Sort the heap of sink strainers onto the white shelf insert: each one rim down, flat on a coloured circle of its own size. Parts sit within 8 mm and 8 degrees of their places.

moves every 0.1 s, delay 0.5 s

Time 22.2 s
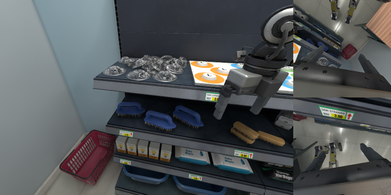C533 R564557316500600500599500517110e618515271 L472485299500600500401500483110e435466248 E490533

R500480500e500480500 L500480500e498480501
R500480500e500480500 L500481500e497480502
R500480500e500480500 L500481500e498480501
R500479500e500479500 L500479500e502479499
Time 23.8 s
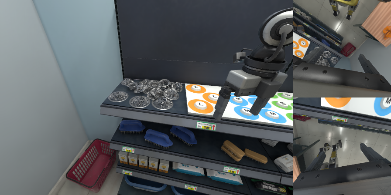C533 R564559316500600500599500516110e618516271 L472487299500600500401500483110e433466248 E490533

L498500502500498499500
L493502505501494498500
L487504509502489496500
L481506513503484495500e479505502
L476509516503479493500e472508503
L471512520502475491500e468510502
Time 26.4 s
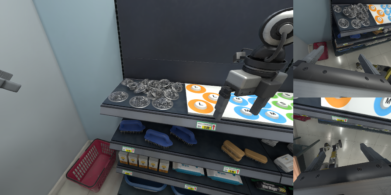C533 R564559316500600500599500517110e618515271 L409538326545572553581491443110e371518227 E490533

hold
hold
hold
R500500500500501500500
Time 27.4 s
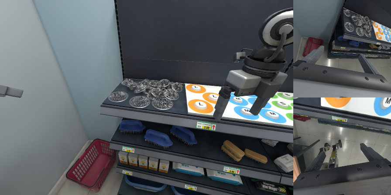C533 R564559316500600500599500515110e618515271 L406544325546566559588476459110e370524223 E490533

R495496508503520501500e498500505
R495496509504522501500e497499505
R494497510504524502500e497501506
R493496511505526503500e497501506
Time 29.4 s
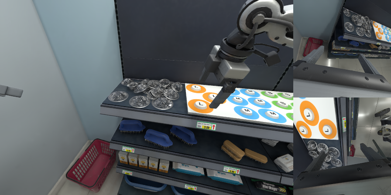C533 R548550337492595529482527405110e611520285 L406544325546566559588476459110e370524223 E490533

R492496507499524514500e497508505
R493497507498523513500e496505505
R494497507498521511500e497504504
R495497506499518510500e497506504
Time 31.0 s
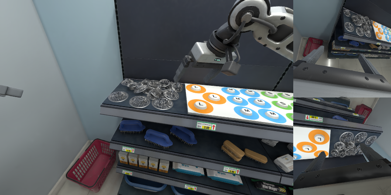C533 R539545347479588542403488477110e607528292 L406544325546566559588476459110e370524223 E490533

R502500500 L502500501 B500500451
R503500500500501500500 B500500441
B500500439
B500500446
B500500459
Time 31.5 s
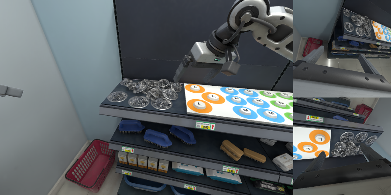C533 R539545347479588542403488477110e608528290 L406544325546566559588476459110e370524225 E490533

B500500476
R498500500 L499500499 B504500491
L498500499 B516500494
B531500488
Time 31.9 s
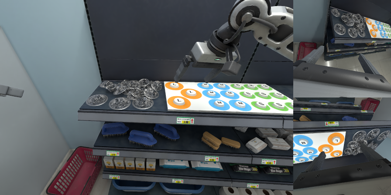C533 R539545347479588542403488478110e608528290 L406544325546566559588476459110e370524225 E490533

B545499481
B553499477
L501500501 B554499477
B548499479
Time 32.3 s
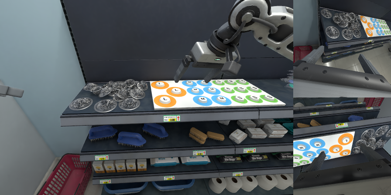C533 R539545348479588542403488478110e606528293 L406544325546566559588476459110e370524225 E490533

R500500499 B536499484
B519500491
hold
hold
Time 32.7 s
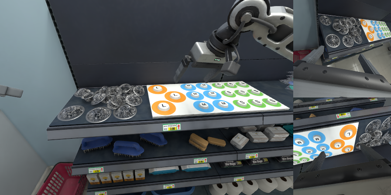C533 R539545347479588542403488478110e607528294 L406544325546566559588476459110e369524226 E490533

hold
hold
hold
hold
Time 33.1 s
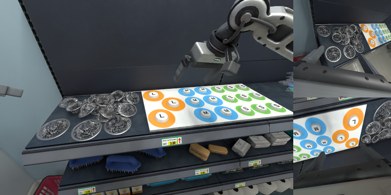C533 R539546347479589542403488478110e606528291 L406544324546567559588476459110e370524222 E490533

hold
L503507511499503503471
L507515523498507506500e504486528
L510520530496513511500
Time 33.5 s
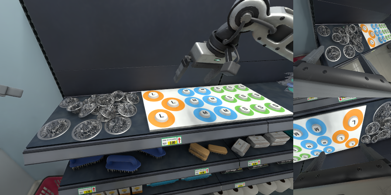C533 R539546347479588542403488478110e607528292 L406544324546566559588476459110e370524222 E490533

L510522531494519515500
L509521531494522516500
L509522531493523515500
L508522531493524514500
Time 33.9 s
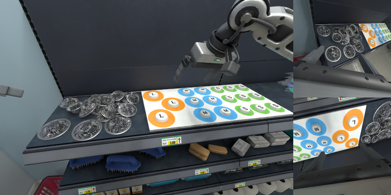C533 R539545347479588542403488478110e607528292 L407546328546568557587478456087e371521228 E490533

L509521531493524512500
L508519530495519508500
L508516527497512505500
L504510516499506503500
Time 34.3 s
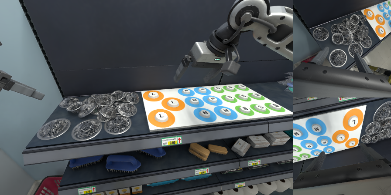C533 R539545347479588542403488478110e606528292 L411555341543581538575491435081e379513251 E490533

hold
hold
L499499500
L500501501
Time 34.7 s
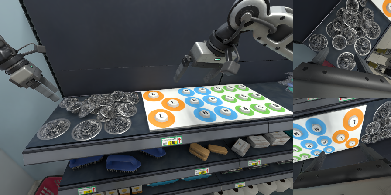C533 R539545347479588542403488478110e606528292 L415563353539590517552493415081e394515273 E490533

L503506501
L505512502
L507519503
L510524504
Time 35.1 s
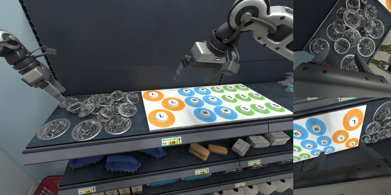C533 R539545347479588542403488478110e607528292 L416565356538591515550494413081e396516276 E490533

L511525504
L510522504
L507517503
L504512502e503501503
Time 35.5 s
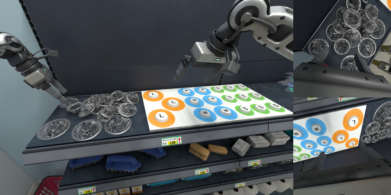C533 R539545347479588542403488478110e606528292 L417568357538591516550494414081e396518276 E490533

L502506501e502499502
hold
hold
hold
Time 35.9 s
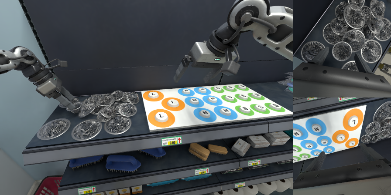C533 R539545347479588542403488478110e607528292 L421578358538591515550494413081e397522278 E490533

L500500500500500499479
hold
hold
hold
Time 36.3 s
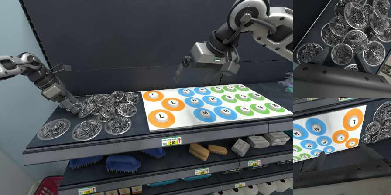C533 R539546347479588542403488478110e607528292 L422581359538591516550494414081e397522279 E490533

hold
L500500500500500501492
hold
L500500500500500500500
hold
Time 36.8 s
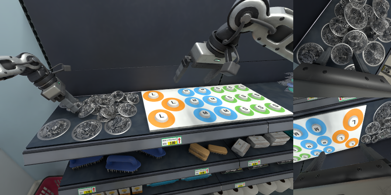C533 R539546347479588542403488478110e607528292 L422581359539591516550493414067e397522279 E490533

R495501501501497501460 L500493500
R487504504502493503460 L501481500
R482505505504486505461 L510469500500498498500
R481504505507480507500 L524461500499496495500
R482503505509477509500 L536464500498493490500
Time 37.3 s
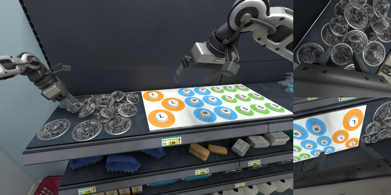C533 R539546347479588542403488478110e607528292 L422581359539591516550494414067e397522279 E490533

R482503504511476510500 L542473500497489484500
R482502504512477510500 L541483501495486479500
R482501503513478509500 L540488501494485478500
R483501504514478510500 L540490501494486478500e495505497
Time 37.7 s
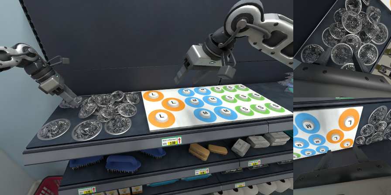C533 R532547349466584542410484459066e607531292 L427570359541590517552492415067e398517278 E490533

R484501504516479510500 L541490500493487478500
R484501503517480511500 L540490500492489477500
R483501503518480511500 L540491500491490477500
R483502503518482511500 L539491501490490477500
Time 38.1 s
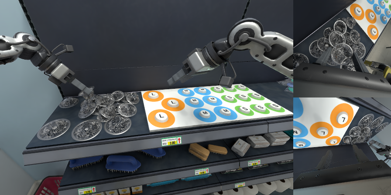C533 R524548351441571539432482429066e610537289 L444561359560577520562471427067e397517277 E490533

R483501503519483512500 L539490501490491477500
R485500503520485512500 L540490500489493477500
R485500503521486512500 L542490499489494478500
R484502503519488511500 L541490500491496482500e509513508
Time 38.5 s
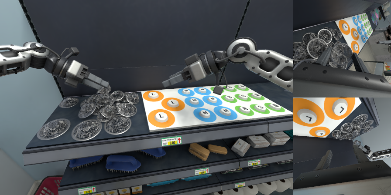C533 R517549353420551532459494409066e611543287 L462556359579557524559442444067e396521277 E490533

R482504504516491509500 L537492500494497488500e512505510
R484503504510494506500 L527495500497499494500e510501507
L512498500e505503504
R498500500501500501500 Le501501501
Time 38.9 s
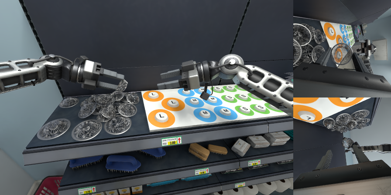C533 R511549354407527524480516403066e607554288 L479552359591532527541417461067e397529280 E490533

hold
hold
R492502501
R483503503 L500500500
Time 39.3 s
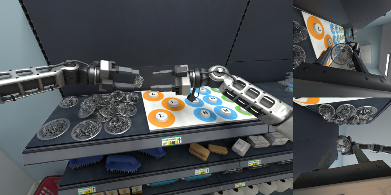C533 R505550355403515518487529405066e601561291 L491549359593523527532411468067e401530283 E490533

R476504504500501500500
R474505505
R478503504
R484502503
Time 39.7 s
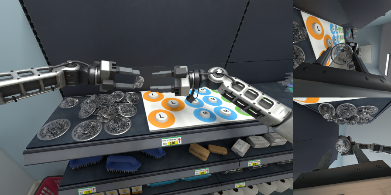C533 R504551355403515518487530406066e600562291 L490550359593523527532411467067e401530283 E490533

R492501502
hold
R500500500
hold
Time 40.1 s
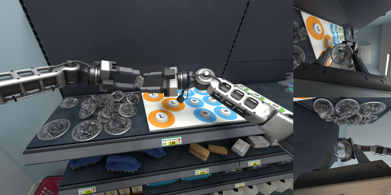C533 R494552357403515519486530406066e594563296 L490550359593523527532411467067e401530283 E490533

R500500500500500501475
hold
hold
hold
hold
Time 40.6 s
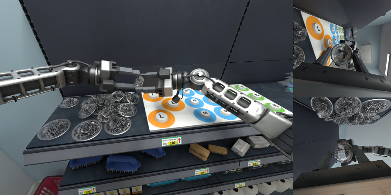C533 R491552358403515519486530406066e593563297 L490550359593523527532411467067e401530283 E490533

R500500499500500500490
L500500500
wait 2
R500500500
L500500500500499500516
hold
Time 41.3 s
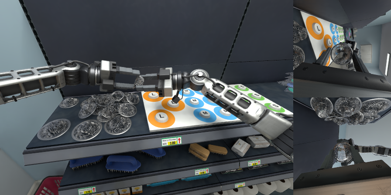C533 R491552358403514520485530406049e593563297 L491550358593523527532411467067e401530283 E490533

hold
L500500500
L498500500
L487497496
R502500500 L474493491
R514501500500500499500 L463490482501499502500
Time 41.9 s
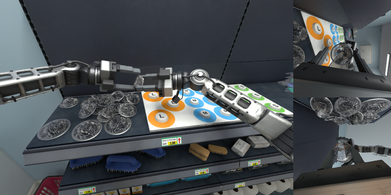C533 R491552358403514519486530406049e593563297 L490550358593523528532411468083e401530283 E490533

R531503501500501497500 L459490475502498504500
R549506502499501492500e529486484 L460491469505495510500
R560508502499502487500 L462492467507492515500
R565509502499503480500 L464492467508490518500
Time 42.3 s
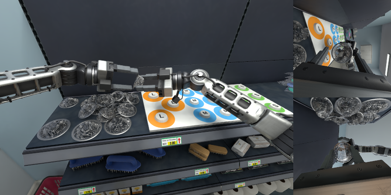C533 R492552358403514519485530406049e593563296 L485548357593524528532411468083e397530280 E490533

R565511502499503474500 L465493467508490520500e483464450
R565512503498503472500 L465494467507491521500
R566512503498503471500 L466494466506492522500e490479451
R566511503498503470500 L466494466506492522500e489497454
